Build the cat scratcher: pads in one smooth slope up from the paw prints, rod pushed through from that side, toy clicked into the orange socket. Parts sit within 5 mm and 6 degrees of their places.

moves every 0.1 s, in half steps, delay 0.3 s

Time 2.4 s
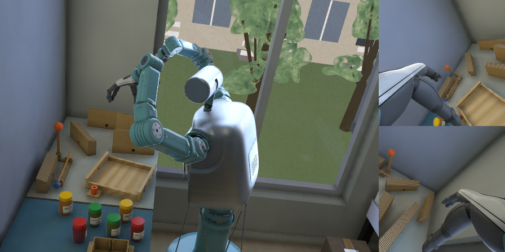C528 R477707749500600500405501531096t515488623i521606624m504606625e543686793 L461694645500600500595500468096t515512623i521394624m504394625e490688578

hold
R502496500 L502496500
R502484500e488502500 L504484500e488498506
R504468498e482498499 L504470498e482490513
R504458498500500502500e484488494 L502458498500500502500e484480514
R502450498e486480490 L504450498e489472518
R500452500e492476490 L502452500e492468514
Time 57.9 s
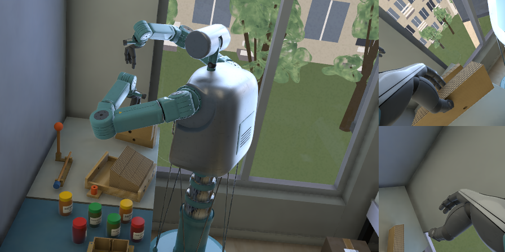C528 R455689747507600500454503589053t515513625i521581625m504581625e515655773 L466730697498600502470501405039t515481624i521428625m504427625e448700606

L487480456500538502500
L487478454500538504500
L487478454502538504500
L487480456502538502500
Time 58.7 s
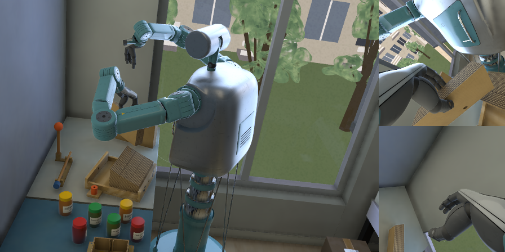C528 R455689747507600501454503589053t515513625i521581625m504581625e515655773 L460721678496600505423500436039t515481624i521428625m504427626e450695596

L487478456502538500500
L487478454502538502500
L487480456502538502500
L487480456500538502500
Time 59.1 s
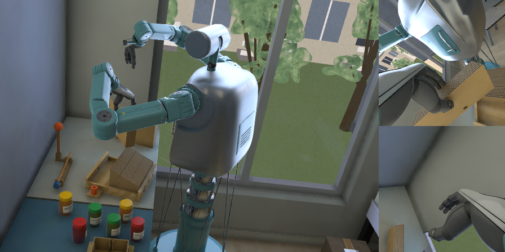C528 R455690747507600501454503589053t515513625i521581625m504581625e515655773 L458717670497600508410501456039t515481624i521428625m504427626e451693595

L487480456500538500500
L487482456502538500500e500476494
L487486456502536500500e504466484
L489502458502534500500e506474484
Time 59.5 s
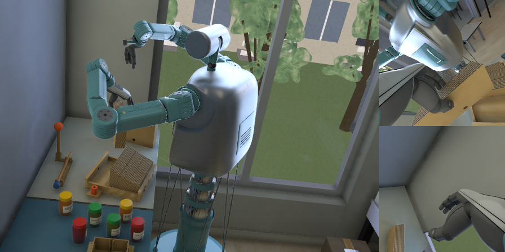C528 R455689747507600501454503589053t515513625i521581625m504581625e515655773 L454712659499599510401501487039t515481624i521428625m504427626e451691594

L489522464500530500500e508490484
L491546474500524502500e509496482
L493566482500516500500
L498588488500508500500
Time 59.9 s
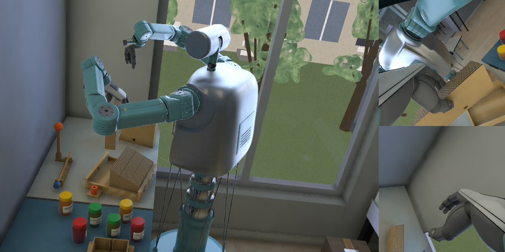C528 R455689747507600501454503589053t515513625i521581625m504581625e515655773 L452713651502599512401501512039t515481624i521428625m504427626e452686591

L498602494500504500500
L500604498
L500596500
L500574502
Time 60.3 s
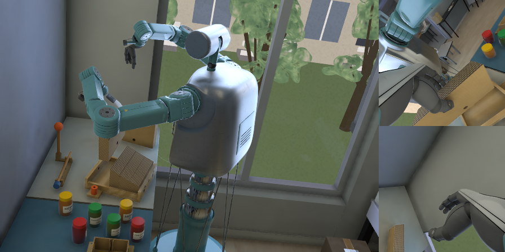C528 R455689747507600500454503589053t515513625i521581625m504581625e515655773 L451728648503599512402501520039t515481624i521428625m504427626e454691588

L500550502
L500524500
hold
hold
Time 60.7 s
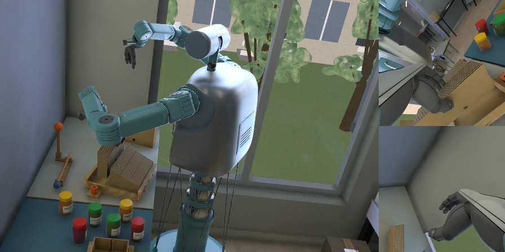C528 R455689747507600501454503589053t515513625i521581625m504581625e515655773 L451747648503599512402501521039t515481625i521428625m504427626e455697588

hold
hold
L506508500498502500500
L512518498
L512522496498502498500
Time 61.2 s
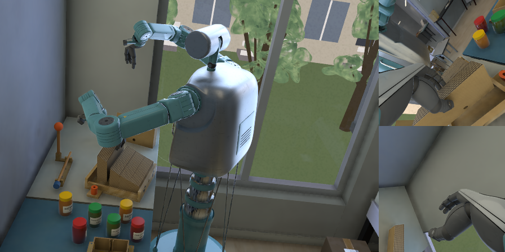C528 R455689747507600501454503589053t515513625i521581625m504581625e515655773 L451748648503599512402501521039t515481625i521428625m504427626e455697588

L508522494498500498500
L504520494498500498500e500498500
L500516492
L500512494498500500500
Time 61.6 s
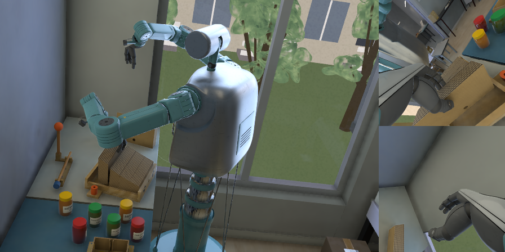C528 R455689747507600501454503589053t515513625i521581625m504581625e515655773 L453752647504599511402502522039t515481625i521428625m504427626e456698588

L504510498496500502500
L504508504496500502500
L504506506496500500500
L504504506496500500500
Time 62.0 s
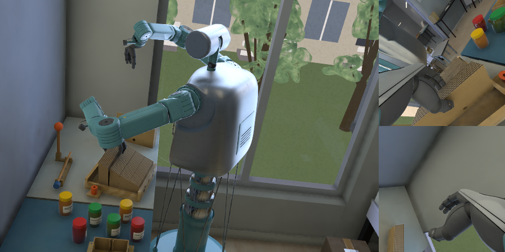C528 R455689747507600501454503589053t515513625i521581625m504581625e515655773 L454755646504600508402502522039t515481624i521428625m504427626e456698588

L504504504496500502500
hold
L502500502498500500500
hold
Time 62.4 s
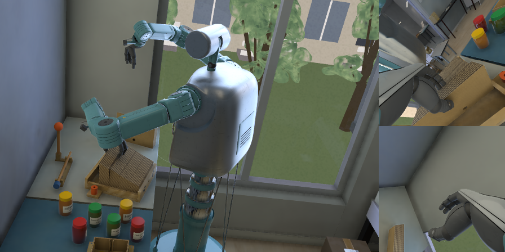C528 R455689747507600501454503589053t515513625i521581625m504581625e515655773 L454756647504600506402502522039t515481624i521428625m504427626e455699590

hold
R500484500e506480496 Lt500492499i500504500m501503499
R500468500e512460490 L500496500t500497500i500501500m500501500
R502462500e514456488 L500478498t500501500i500499500m500499500
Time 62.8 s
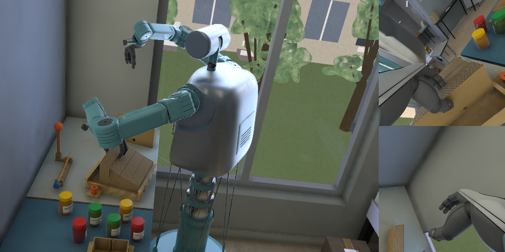C528 R455689747507600501454503589053t515513625i521581625m504581625e515655773 L455757647503600505402502522039t515481624i521428625m504427626e455699590

R500470500e512466490 L500458500t500501500
R500482500e508476492 L500444504500498500500t500502500i500498500m500498500
Re502494498 L502444512500494500500t500502500i500498500m500497500
L505458524500488500500t500507500i500492500m500491500
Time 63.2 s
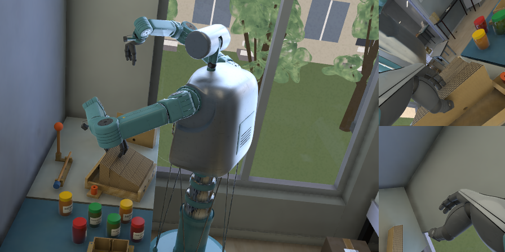C528 R455683747507600501454503589053t515513625i521581625m504581625e518647771 L455754647503600505402502522041t515483625i521426625m504426626e455698589

L507474538500482500500t500506500
L510486554498474500500t500504500i500494500
L512492568498468500500
L512494576500464500500
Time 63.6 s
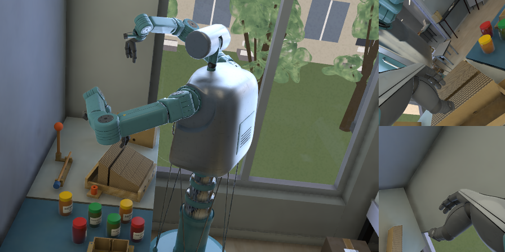C528 R455682747507600500454503589053t515513625i521581625m504581625e518646771 L455744651503600505401502515050t515487625i521422625m504421626e453695591

L512496576500462500500
L512496576500462500500
L512494576500464500500
L512494576500464500500e487502536
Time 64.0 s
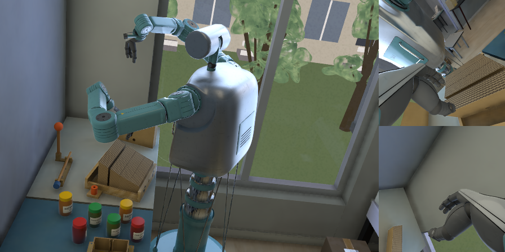C528 R455682747507600501454503589053t515513625i521581625m504581625e518646771 L458742667501600504401501488056t515489625i521418625m504417626e450698598

L514496576500462500500e489502536
L514496576500462500500e489502538
L514494576500464500500
L512494576500464500500
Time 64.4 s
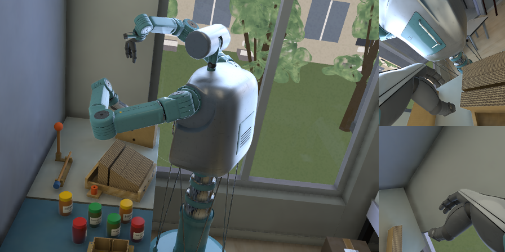C528 R455682747507600501454503589053t515513625i521581625m504581625e518646771 L460741681500600503406501465056t515489625i521418625m504417626e447699607

L512494576498462500500
L512496576498462500500
L514496576500462498500
L514494576500464498500
